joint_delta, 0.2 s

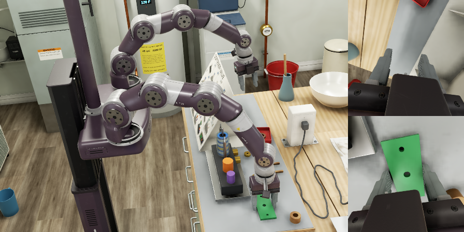R joints 18 62 23 61 1 33 -108, 521 -337 26, 1 1 -100, 100 0 1, 59. L joints 3 38 32 55 0 49 -84, 590 216 203, 12 0 -99, -98 -17 -12, 51. Torso joints 879. Base. Camera 221 -1419 1131, 1 84 -54, 99 -7 -9

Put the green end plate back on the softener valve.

R500500500500500501500491 B500500500
